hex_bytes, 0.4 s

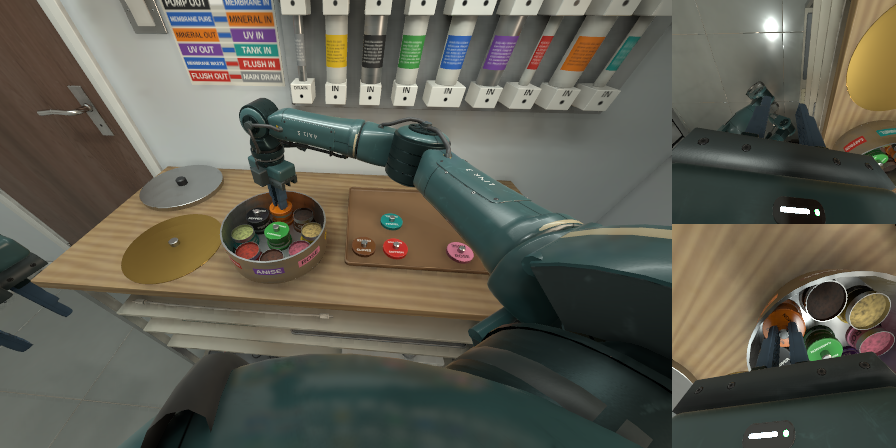R -146 365 455, 0 100 0, 78 -1 -62, 14. L -393 302 119, 1 100 0, 32 0 95, 36. Base. Head -26 44. Camera 1251, 0 70 72, 100 0 0

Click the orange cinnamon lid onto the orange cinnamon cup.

7FA80290F800800800C91800800800800800800AD2800800800800800
